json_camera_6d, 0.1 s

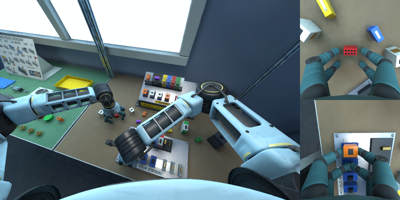R -92 241 453, -18 54 82, 27 -78 57, 21, tips 19 -18 130, 19 19 131, -19 5 126, -19 -5 126. L -201 107 601, 0 63 78, 93 -29 23, 46, tips 18 31 131, 19 -31 131, -19 -31 131, -19 31 131. Base. Camera 555, 0 -62 -78
{"right": {"position": [-0.092, 0.241, 0.453], "rotation": [-0.945, -0.327, 0.007, 0.274, -0.777, 0.567], "gripper": 0.021, "thumb": [0.019, -0.018, 0.130], "index": [0.019, 0.019, 0.131], "middle": [-0.019, 0.005, 0.126], "ring": [-0.019, -0.005, 0.126]}, "left": {"position": [-0.201, 0.107, 0.601], "rotation": [-0.368, -0.726, 0.581, 0.930, -0.285, 0.232], "gripper": 0.046, "thumb": [0.018, 0.031, 0.131], "index": [0.019, -0.031, 0.131], "middle": [-0.019, -0.031, 0.131], "ring": [-0.019, 0.031, 0.131]}, "base": [0.000, 0.000, 0.000]}

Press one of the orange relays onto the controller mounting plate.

{"right": {"position": [-0.092, 0.240, 0.452], "rotation": [-0.947, -0.321, 0.014, 0.272, -0.777, 0.568], "gripper": 0.006, "thumb": [0.018, 0.008, 0.117], "index": [0.019, -0.020, 0.108], "middle": [-0.019, -0.017, 0.111], "ring": [-0.019, 0.016, 0.111]}, "left": {"position": [-0.201, 0.106, 0.601], "rotation": [-0.368, -0.726, 0.581, 0.930, -0.286, 0.231], "gripper": 0.047, "thumb": [0.018, 0.032, 0.131], "index": [0.019, -0.032, 0.131], "middle": [-0.019, -0.030, 0.131], "ring": [-0.019, 0.031, 0.131]}, "base": [0.000, 0.000, 0.000]}
